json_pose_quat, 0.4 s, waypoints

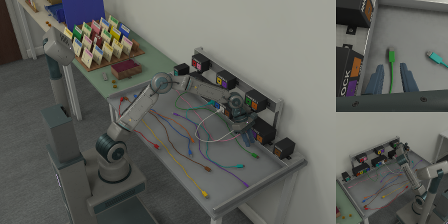R 645 -311 69, 10 -49 -86, -97 -23 2, 28. Base. Camera -366 -1210 1279, 41 67 -62, 84 -54 -2
{"arm": {"position": [0.645, -0.311, 0.069], "rotation": [0.169, 0.760, -0.596, 0.198], "gripper": 0.028}, "base": [0.000, 0.000, 0.000]}

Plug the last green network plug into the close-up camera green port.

{"arm": {"position": [0.653, -0.342, 0.012], "rotation": [0.173, 0.744, -0.615, 0.195]}}
